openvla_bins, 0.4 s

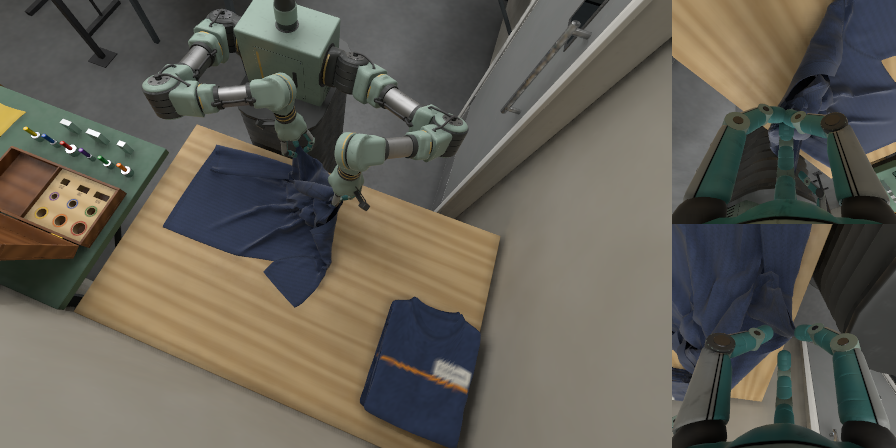R -120 -244 987, 12 38 92, 59 -77 24, 30, tips 0 -23 147, 20 11 147, -20 12 146. L 15 -81 900, -12 34 93, -51 79 -35, 0, tips 0 6 142, 7 -2 143, -8 -1 143. Base. Camera 1822, 4 -33 -94

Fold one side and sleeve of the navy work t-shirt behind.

128 128 128 128 128 128 54 128 128 128 128 128 128 128 128 128 164 131 148 128 129 128 34 128 128 128 128 128 128 128 128 128 128 128 128
